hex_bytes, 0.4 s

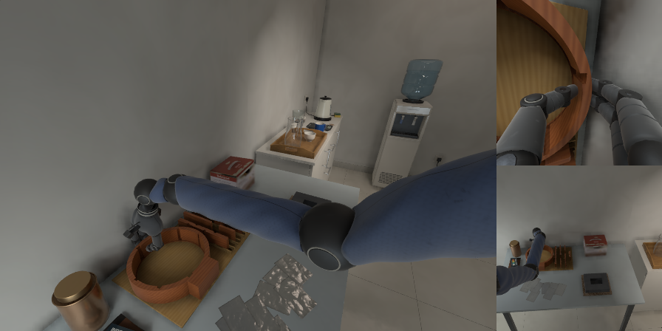R -360 610 582, -26 95 14, -85 -30 44, 9, tips 0 -13 176, 15 19 178, -15 19 178. Base. Camera 657, 0 45 89, 100 0 0

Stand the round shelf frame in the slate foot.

7FB8136DB6EA80381FFFF800800800800800800800800800800800800
